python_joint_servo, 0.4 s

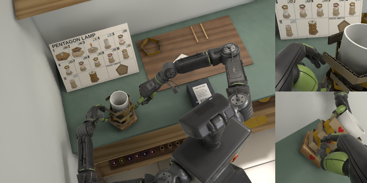R joints 70 49 -86 105 99 -33 -31, 460 -58 88, 9 28 -96, 27 92 29, 0, tips 33 78 95, 28 111 121, 6 40 65, -10 38 59, -22 38 54. L joints 70 50 -80 88 99 -38 20, 552 132 107, -18 -55 -82, -95 32 0, 37, tips 15 -21 124, 24 -73 126, 6 -73 125, -10 -40 66, -21 -39 59. Torso joints 385. Base. Camera -182 429 1740, 38 -27 -88, -71 -70 -9
right.servo_j([1.220, 0.849, -1.497, 1.834, 1.725, -0.569, -0.546])
right.gripper.move(0.000)
right.move_thumb(0.033, 0.078, 0.095)
right.move_index(0.028, 0.111, 0.121)
right.move_middle(0.006, 0.040, 0.065)
right.move_ring(-0.010, 0.038, 0.059)
right.move_little(-0.022, 0.038, 0.054)
left.servo_j([1.228, 0.865, -1.400, 1.540, 1.736, -0.668, 0.353])
left.gripper.move(0.037)
left.move_thumb(0.015, -0.021, 0.124)
left.move_index(0.024, -0.073, 0.126)
left.move_middle(0.006, -0.073, 0.125)
left.move_ring(-0.010, -0.040, 0.066)
left.move_little(-0.021, -0.039, 0.059)
torso.move(0.385)
base.move(0.000, 0.000, 0.000)

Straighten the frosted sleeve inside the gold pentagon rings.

right.servo_j([1.217, 0.859, -1.493, 1.841, 1.731, -0.572, -0.552])
right.move_index(0.028, 0.110, 0.122)
right.move_middle(0.006, 0.040, 0.064)
left.servo_j([1.225, 0.867, -1.394, 1.532, 1.745, -0.673, 0.339])
left.gripper.move(0.039)
left.move_thumb(0.015, -0.020, 0.125)
left.move_index(0.024, -0.074, 0.126)
left.move_little(-0.021, -0.039, 0.060)
